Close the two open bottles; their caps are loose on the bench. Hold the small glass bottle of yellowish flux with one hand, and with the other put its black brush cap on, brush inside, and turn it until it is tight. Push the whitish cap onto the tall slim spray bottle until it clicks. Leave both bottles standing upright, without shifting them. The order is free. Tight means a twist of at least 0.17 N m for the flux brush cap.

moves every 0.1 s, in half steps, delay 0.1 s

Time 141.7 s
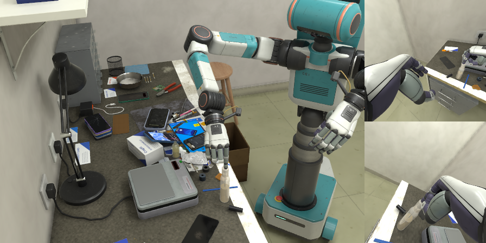C533 R525688471510594466497466406000t522545580i517551620m506536587r491532578l481532571e509627587 L591659463455587521544502590050t515485622i521420623m504420623r488419620l472418606e700652476

R497504499
R498500501i501493497 L500500500
R500494500
R502480499i500498499
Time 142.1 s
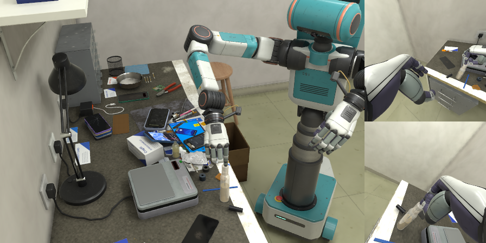C533 R525688471509594468497468405000t522545580i519543616m506536587r491532578l481532571e510627587 L591659463455587521545502590050t515485622i521420623m504420623r488419620l472418606e700652476

R502468499i500501501
R503464501i499503501
R502468499i499504501
R502482499i499504501
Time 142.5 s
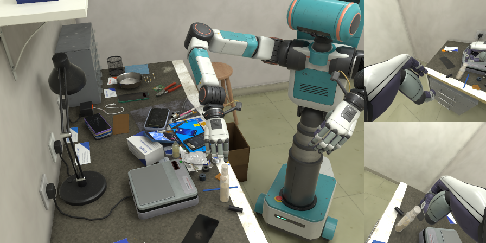C533 R525682471509594468497468405000t521545580i518546618m506536587r491532578l481532571e510624587 L591659463455587521545502589050t515485622i521420623m504420623r488419620l472418606e700652476

hold
L500500500
hold
hold
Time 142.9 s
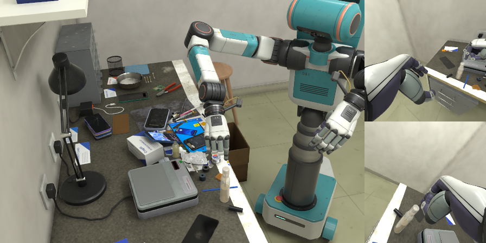C533 R525680470509594468497468405000t522545580i518549619m506536587r491532578l481532571e510623588 L591659463455587521545502590050t515485622i521420623m504420623r488419620l472418606e700652476

hold
hold
L501498502
R500498500
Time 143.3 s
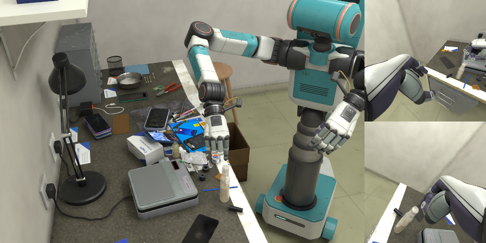C533 R525680471509594468497468405000t522545580i518550619m506536587r491532578l481532571e510623588 L591659463455587521545502589050t515485622i521420623m504420623r488419620l472418606e700652476

L502500499
hold
hold
hold
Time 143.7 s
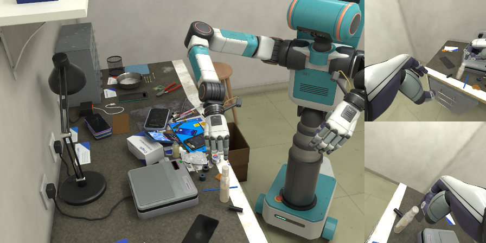C533 R525680471510594468497468405000t522545580i518550619m506536587r491532578l481532571e510623588 L591659463455587521544502590050t515485622i521420623m504420623r488419620l472418606e700652476

R501500502
Li500499500
Lt518496501i500490499m500494501r500499500
Lt542471494i502470493m500475500r499488500l499496499
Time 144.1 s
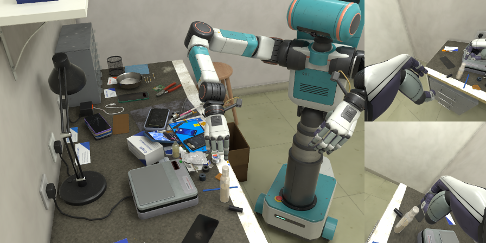C533 R525680471510594468497468405000t522545580i518550619m506536587r491532578l481532571e510623588 L591659463455587521544502590050t515485622i521420623m504420623r488419620l472418606e700652476

Lt551448478i504450477m500454492r498469495l496488496
Lt533433462i505455474m500442476r496455485l491471485
Lt502437457m500458477r496458478l490469478
Lt482458471m500479484l493479483
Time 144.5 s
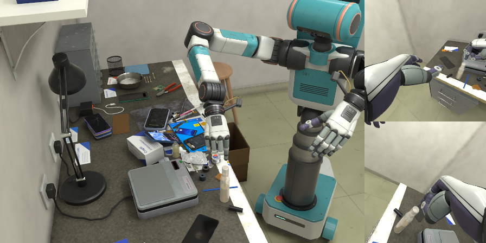C533 R525680471510594468497468405000t522545580i518550619m506536587r491532578l481532571e510623588 L591659463455587521544502590050t572437603i525372605m504373615r485389615l468403601e700652476

Lt488483488i500497497m500493492r499490492l497491491
R501498502 L501498502t490495499i500497497r499494494l499496495
R498498505 L494502501t497499501i500497497r500495495
R495498523498504501500 L471512502493504499500t497499500i500497497r500496495
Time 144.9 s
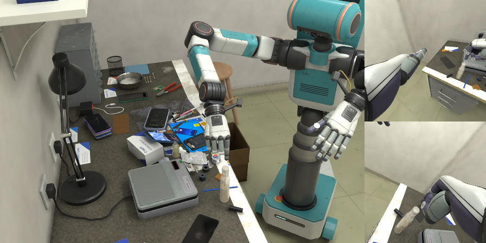C533 R526680471510594468497468405000t522545580i518550619m506536587r491532578l481532571e510623588 L591659463455587521544502590026t559397575i526362595m504351598r483363598l461381583e700652477

R492494543497506502500 L449520503486506499500t499499499i500498497
R493492561497508504500 L430528507482508496500
R492494573497510504500 L420536508477508496500e430508486
R489496584496510505500 L413540507476508497500e427510488
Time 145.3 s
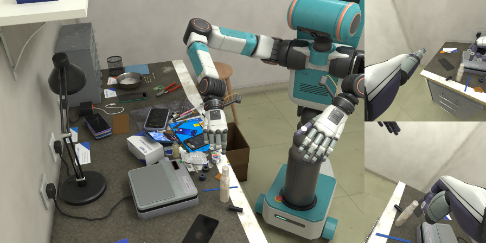C533 R524679479506594466494466406000t522545580i518550619m506536587r491532578l481532571e509622597 L581663463457589515548509587026t556396574i526359591m504351597r483359593l460380581e691654474

R490500593496512505500 L411538508473510497500
R491506594497512504500 L408540507473510497500
R491508594497512504500 L408542507473510497500
R489510595497512506500 L408544507473510497500
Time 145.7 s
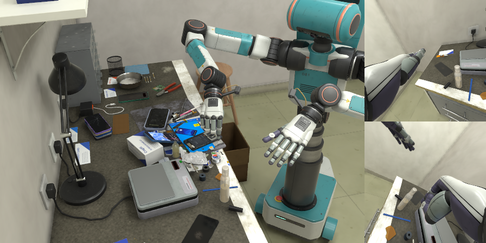C533 R521679499500593462486463408000t522545580i518550619m506536587r491532578l481532571e506631618 L561672464460592501555524580026t556396574i527359591m504351597r483359593l460380581e674657472

R489512595497512506500 L408542507474508498500e419514511
R490512590498512505500 L408544507474508498500e424514515
R491512583497510504500 L410546507474510498500e422518520
R490510569499508503500 L413550505476510497500e422522525
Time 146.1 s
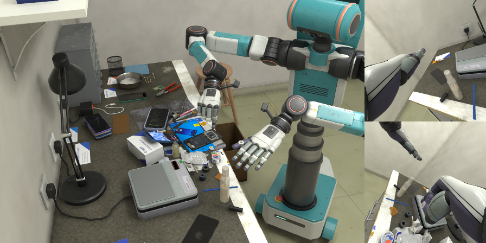C533 R519681519492591460479459411000t522545580i518550619m506536587r491532578l481532571e510645641 L541682465462591485561537570026t556396574i527359591m504351597r483359593l460380581e655661475

R493508554499508503500 L418552504476508497500e424524528
R498504529 L431552504478506498500e438526528
L447550504484506500500e455526525
L471546502
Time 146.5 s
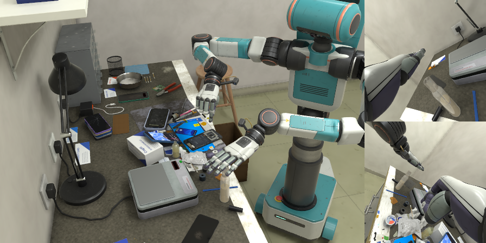C533 R517683531488590458475457413000t522545580i518550619m506536587r491532578l481532571e516658653 L523694466463588472567547558026t556396574i527359591m504351597r483359593l460380581e640666481

L491538500
L500520500498500501500
L503504501
R500500500 L502500499
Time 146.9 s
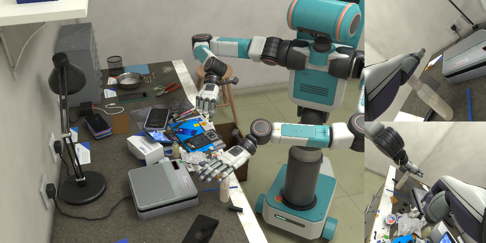C533 R517683531488590459475457413000t522545580i518550619m506536587r491532578l481532571e516657653 L518701467462587469568549555026t556396574i527359591m504351597r483359593l460380581e636670484

R501500497 L503500496
hold
hold
hold
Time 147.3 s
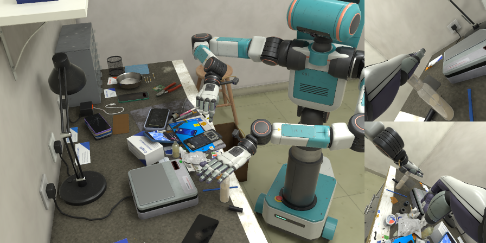C533 R517683531488590459475457413000t522545580i518550619m506536587r491532578l481532571e516657653 L519702466462587469568549555026t556396574i527359591m504351597r483359593l460380581e636670483

hold
R500498504 L500498504
R498498505
hold
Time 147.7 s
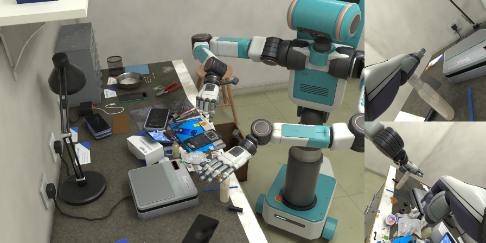C533 R517683531488590459475457413000t522545580i518550619m506536587r491532578l481532571e516657653 L519702466462587469568549555026t556396574i527359591m504351597r483359593l460380581e636670483

hold
hold
L500506500
L500514500
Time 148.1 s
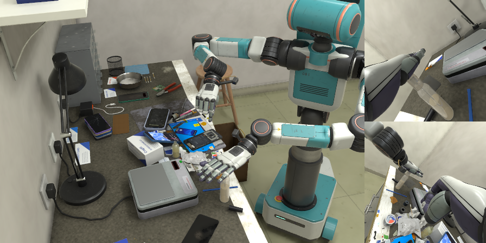C533 R517683531488590459475457413000t522545580i518550619m506536587r491532578l481532571e517658653 L519702467462587469568549555026t556396574i527359591m504351597r483359593l460380581e636670483

L501516502
L501512502
L500510500
L500510500
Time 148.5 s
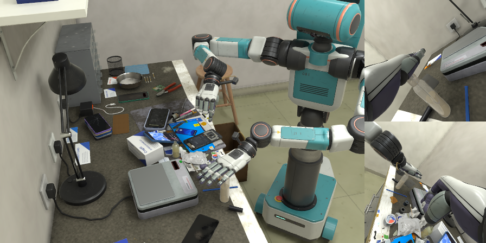C533 R517683531488590459475457413000t522545580i518550619m506536587r491532578l481532571e517658653 L519705467462587469568549555026t556396574i527359591m504351597r483359593l460380581e636672484

L500510500
L501508502
hold
hold
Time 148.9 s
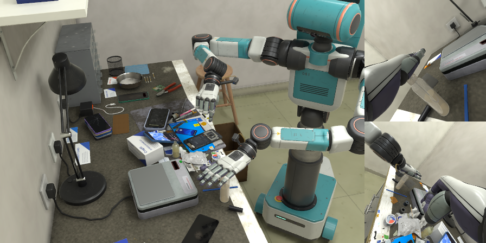C533 R517683531488590459476457413000t522545580i518550619m506536587r491532578l481532571e516658653 L519706467462587469567549555026t556396574i527359591m504351597r483359593l460380581e636673484

hold
L498506501
hold
hold
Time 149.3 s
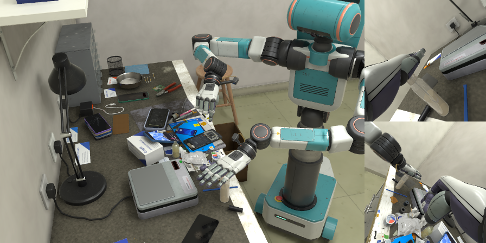C533 R517683531488590459475457413000t522545580i518550619m506536587r491532578l481532571e517658653 L519706467462587469568549555026t556396574i527359591m504351597r483359593l460380581e636673485

hold
L502510499
R502500499 L503514498
R502500499 L503518498
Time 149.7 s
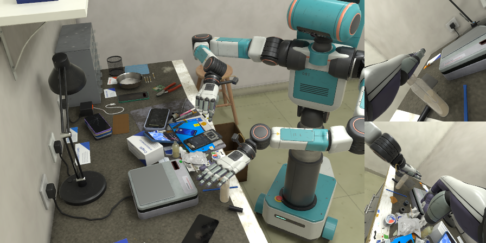C533 R517683531488590459475457413000t522545580i518550619m506536587r491532578l481532571e517658653 L518706467462587469568549555026t556396574i527359591m504351597r483359593l460380581e636673485

L503522498
L503526498e503508501
L503528498
hold
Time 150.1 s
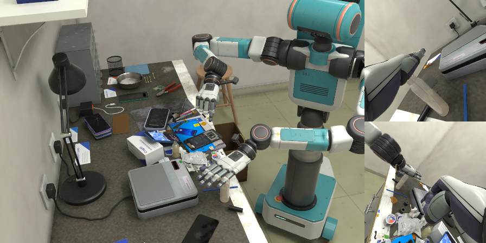C533 R517683531488590459475457413000t522545580i518550619m506536587r491532578l481532571e516658653 L519707467462587469568549555026t556396574i527359591m504351597r483359593l460380581e636673484

hold
L502530499
L502536499
L503540498
L503544498
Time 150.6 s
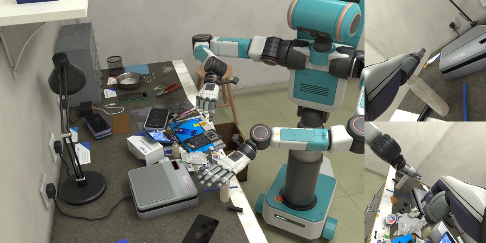C533 R517683531488590459475457413000t522545580i518550619m506536587r491532578l481532571e516658653 L519707467462587469568549555026t556396574i527359591m504351597r483359593l460380581e636673484

L503548498
L503550498
R499500498
L502550499
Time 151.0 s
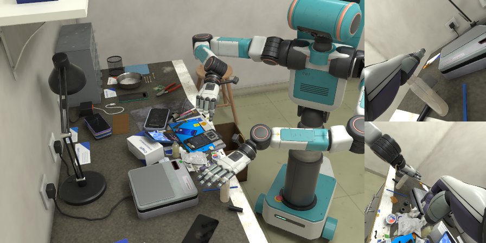C533 R518683532488590459475457413000t522545580i518550619m506536587r491532578l481532571e517658654 L519707467462587469568549555026t556396574i527359591m504351597r483359593l460380581e636673485

L503550498
hold
L503548498
L503540498
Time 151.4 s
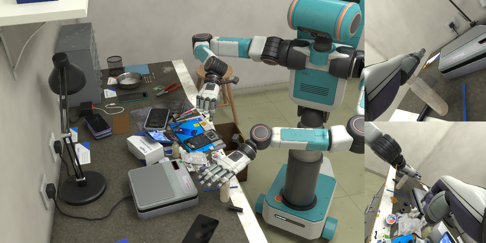C533 R518683531488590459475457413000t522545580i518550619m506536587r491532578l481532571e516657653 L519707467462588470568548555026t556396574i527359591m504351597r483359593l460380581e636673485

L503532498
R497500499 L502522499
L502514499
L500506500
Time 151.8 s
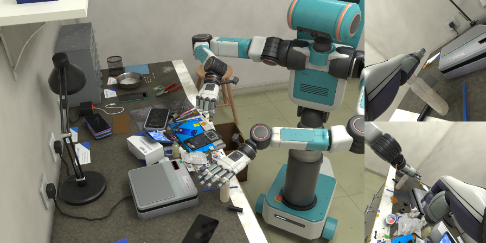C533 R517683531488590459475457413000t522545580i518550619m506536587r491532578l481532571e517658653 L519707467463588470568548555026t556396574i527359591m504351597r483359593l460380581e636673484

L500500500
L500496500e501494497
R500500500 L500492500
L500488500
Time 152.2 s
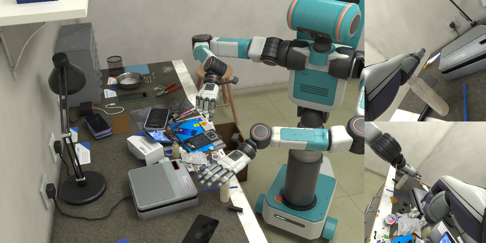C533 R517683531488590459475457413000t522545580i518550619m506536587r491532578l481532571e517658653 L519706467463588469568548555026t556396574i527359591m504351597r483359593l460380581e636673484

L500482500
L502480499500500500500
L502480499
L501488502
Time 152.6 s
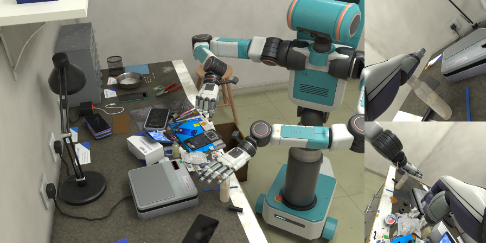C533 R517683531488590459475457413000t522545580i518550619m506536587r491532578l481532571e517658653 L519703467462587469568549555026t556396574i527359591m504351597r483359593l460380581e636671483

hold
R500500500 L500500500
L498500501
R500500500i500501500
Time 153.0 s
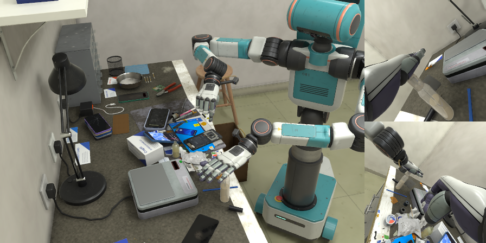C533 R517683531489590459475457413000t522545580i518550619m506536587r491532578l481532571e516658653 L519701467462587469568549555026t556396574i527359591m504351597r483359593l460380581e637670483

Rt499500504i499508502
Rt497490526i498524504
Rt495466540i498542501l501501500
Rt494449534i499541498 L502500499
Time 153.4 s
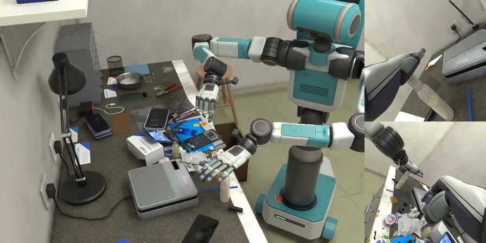C533 R517683531488590459475457413000t521544588i517560622m506536587r491532578l481532571e516658653 L519701467462587469568549555026t556396574i527359591m504351597r483359593l460380581e636670483

Rt497458516i500525496
Rt499477503i500514497l501500500
Rt499490499
hold
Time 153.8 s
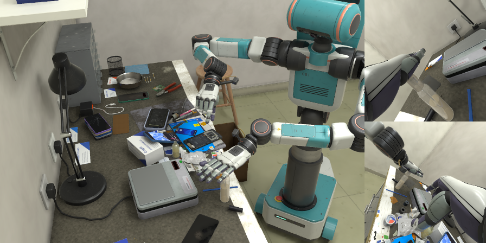C533 R517683531488590459475457413058t516495622i515600620m506536587r491532578l481532571e516658653 L519701467462587469568549555026t556396574i527359591m504351597r483359593l460380581e636670483

Rt500501500i500499500 L503496501
Rt500506500i500496501 L504478500
Rt500509500i500493502 L509460500
Rt500510500i500492503 L529452498506498503500
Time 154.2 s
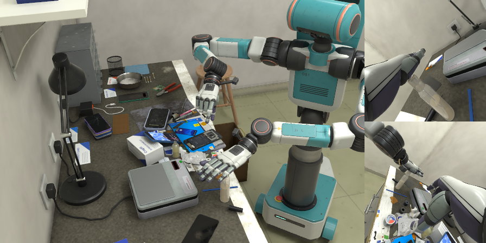C533 R517683531488590459475457413060t515494622i515601619m506536587r491532578l481532571e516658653 L519700467462587469568549555026t556396574i527359591m504351597r483359593l460380581e637669483

Rt500510500 L545456491512496505500e546478477
Rt500511500i500494501 L535472492509498504500
Rt500510500i500493501e501512502
Rt500508500i500491501
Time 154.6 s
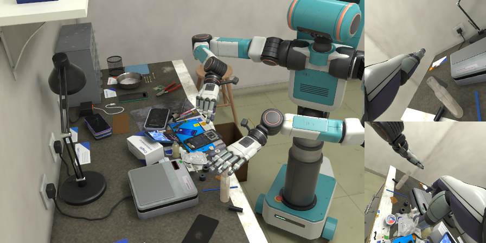C533 R517683531488590459475457413043t515507622i516593622m506536587r491532578l481532571e516658653 L526691465460588473565548559026t556396574i527359591m504351597r483359593l460380581e643665479

Rt500506500i500492501e503524496 L499500503
Ri500492501e502528499
R499498498t500503500i500491500e501526493 L502500499
Rt500504500e502530495
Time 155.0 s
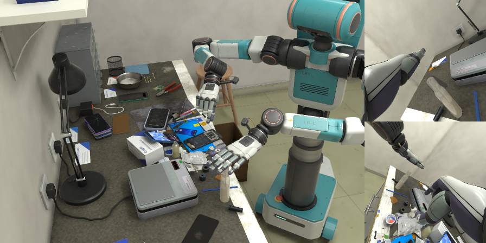C533 R517682531488590459475457413029t515515622i516582623m506536587r491532578l481532571e517662653 L526691466460588474566547559026t556396574i527359591m504351597r483359593l460380581e643665479

Rt500505500e504538491
Rt500506500i499496500e506542490 L500496500
Rt500498499i500496500m500500499e508550486
Rt500495500i500501500m499500500e511560483
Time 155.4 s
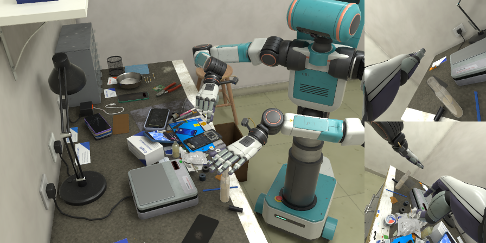C533 R517683531488590459475457413020t515521622i515575623m507536587r491532578l481532571e518670651 L526691465460588473565547559026t556396574i527359591m504351597r483359593l460380581e643665479

Rt500498500i500499500e512564477
Rt500503500e516566471
R502500499t500505500e517566468
R511496487504500503500i500499500m501500500e498534460 L527492494509498504500
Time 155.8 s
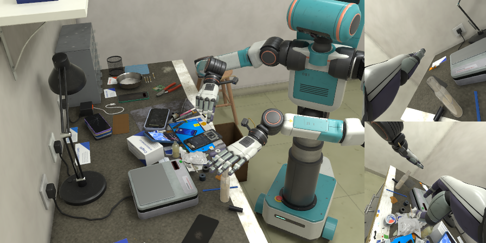C533 R517683531489590459475457413021t515519622i515573623m506536587r491532578l481532571e520685646 L526691466460588474566547559026t556396574i527359591m504351597r483359593l460380581e643665479

R523494467507502505500t500507499i500494500m501499497r500499497l501500498 L565482485521496509500
R534488454508502507500t500499500i500502500m501500500r500499500l501500500 L586478478525494511500
R539488451509502509500t500505499i500497500m500500499r500500499l501500500 L585482480525494511500
R536490446510504510500t500499500i500502500m500501502r500500501e476510390 L577486482524494510500e584500486
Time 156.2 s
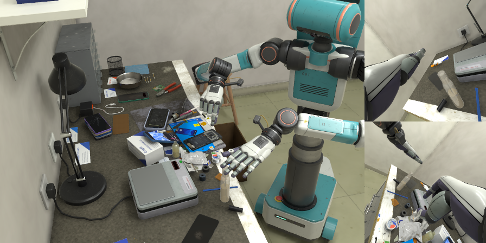C533 R522682524485592463476461411014t515524622i515570623m507536585r492531577l482532570e516685635 L538688463456588483561543566026t556396574i527359591m504351597r483359593l460380581e656666476

R540490432511504512500l500501501 L582490480526494511500e589496492
R549490420514504513500t500498501 L590490477530494513500e599500498
R550496413517504514500 L598492478530494513500e603502505
R545504409518504515500l501500500 L599498477530494513500e604502511
